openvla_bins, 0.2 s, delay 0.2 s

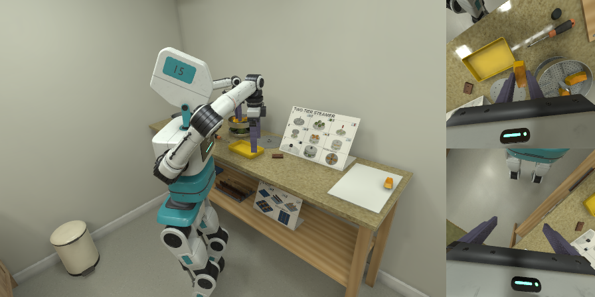R 143 -27 1089, 9 89 45, 23 -46 86, 128. L 107 -208 1741, 10 89 45, -40 -38 83, 31. Base. Camera 800, -9 -89 -45

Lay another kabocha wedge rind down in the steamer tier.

128 128 128 128 128 128 255 123 109 164 125 108 117 0 128 128 128
